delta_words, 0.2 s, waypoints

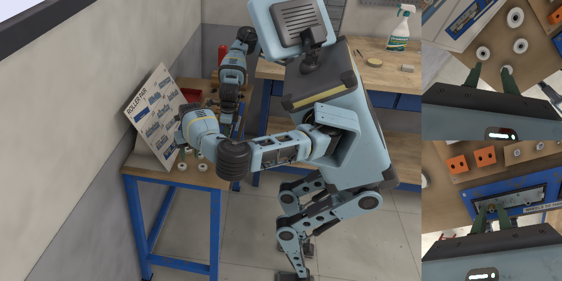R 78 912 1232, 0 100 0, 21 0 98, 24. L -74 883 1049, -4 100 7, 93 2 36, 44. Base. Camera 951, 1 61 79, 100 -1 0

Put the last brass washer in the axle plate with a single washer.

R up 17 away 4 tipaway 0 L left 15 down 8 near 2 tipaway 7 ccw 4 tipleft 4 B500500500
